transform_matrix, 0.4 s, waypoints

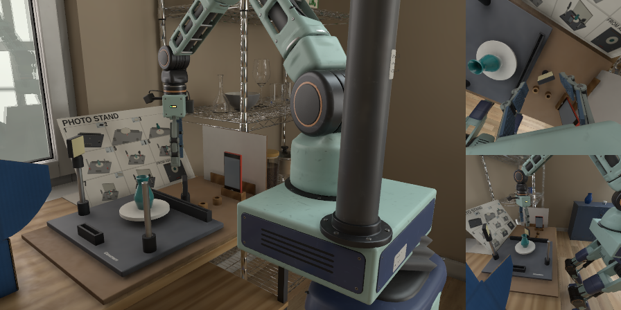R 570 -111 903, 1 1 -100, 68 -73 0, 80. Base. Camera -255 569 1189, 64 -72 -26, -75 -66 -1
matrix: 0.731 0.683 0.013 0.570 0.683 -0.731 0.006 -0.111 0.013 0.005 -1.000 0.903; gripper: 0.080
base: 0.000 0.000 0.000

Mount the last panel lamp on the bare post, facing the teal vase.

matrix: 0.646 0.763 0.010 0.563 0.763 -0.646 0.000 -0.125 0.006 0.007 -1.000 0.868
